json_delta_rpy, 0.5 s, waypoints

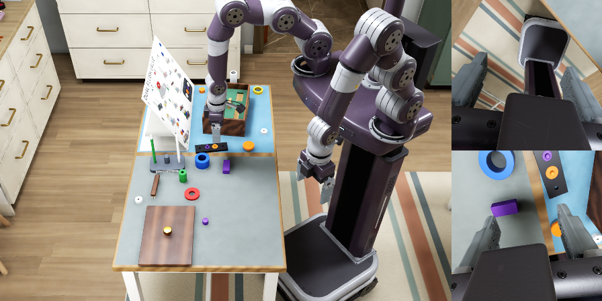R 369 -302 959, -1 0 -100, -61 -79 1, 74. L 352 193 1117, -1 0 -100, 0 -100 0, 94. Base. Camera 1059 844 2190, -38 -60 -70, -84 54 0

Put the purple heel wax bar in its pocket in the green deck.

{"right": {"position": {"x": 5.0, "y": 62.6, "z": -71.5}, "rotation": {"roll": 0.2, "pitch": 0.1, "yaw": 1.0}}, "left": {"position": {"x": -0.2, "y": -0.3, "z": 0.0}, "rotation": {"roll": -0.1, "pitch": -0.3, "yaw": 0.0}}, "base": {"forward": 0.3, "left": 0.0, "turn_left": 0.0}}
